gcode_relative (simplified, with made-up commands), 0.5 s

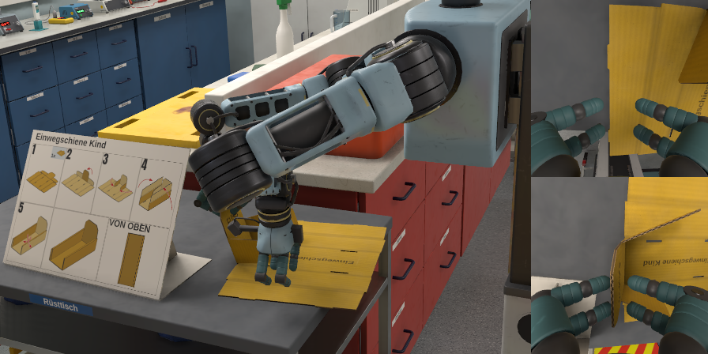R 534 -38 91, -16 -3 -99, -97 -17 16, 17, tips 19 -17 108, 19 17 108, -19 16 108, -19 -16 108. L 351 105 41, 2 -12 -99, 19 -97 12, 34, tips 19 25 109, 19 -25 110, -19 -25 110, -19 25 109. Base. Camera -225 1252 723, 43 -83 -34, -89 -44 -5

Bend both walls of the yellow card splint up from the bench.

T1 G91 G1 X-17.4 Y-55.7 Z25.2 A5.7 B-2.6 C21.7 S34.1
T1 M100 (thumb) 0.0 1.4 0.8
T1 M100 (index) 0.0 -3.8 0.8
T1 M100 (middle) 0.0 -2.8 0.8
T1 M100 (ring) 0.0 2.0 0.8
T2 G91 G1 X0.1 Y0.4 Z-0.1 A0.0 B0.0 C0.0 S33.8
